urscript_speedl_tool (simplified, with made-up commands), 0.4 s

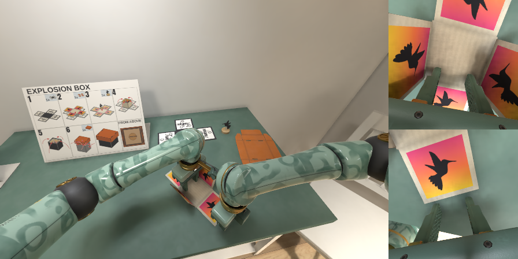R 103 513 171, 4 100 -2, 75 -2 67, 39. L -15 512 291, 0 100 0, -70 0 -71, 40. Base. Camera 1326, 0 66 75, 100 0 0

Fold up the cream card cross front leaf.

right: speedl(in_tool([0.028, -0.001, -0.001, -0.02, -0.01, 0.02]), a=5)
right: rq_move(163)
left: speedl(in_tool([0.004, 0.000, 0.003, 0.00, 0.00, 0.00]), a=5)
left: rq_move(161)
set_base([0.000, 0.000, 0.000])
